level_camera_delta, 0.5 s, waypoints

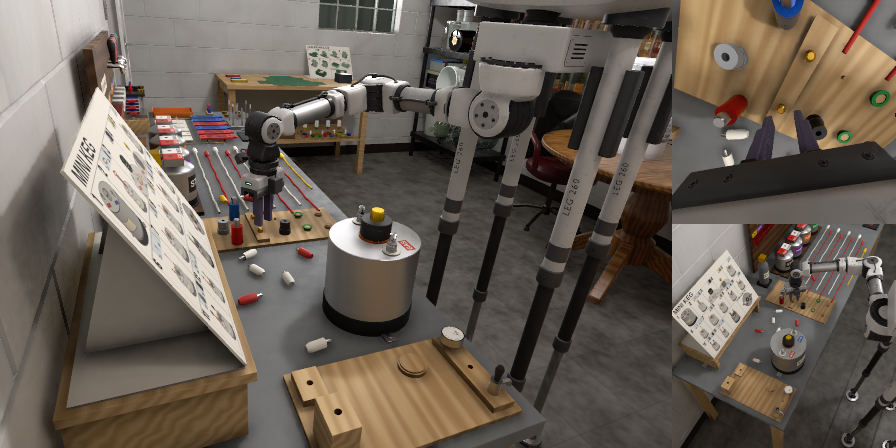R -146 462 966, 0 100 -1, 46 1 89, 28. Base. Camera 518, 3 43 90, 100 -7 0

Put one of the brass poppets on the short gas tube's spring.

R492509500500500501500 B500500500
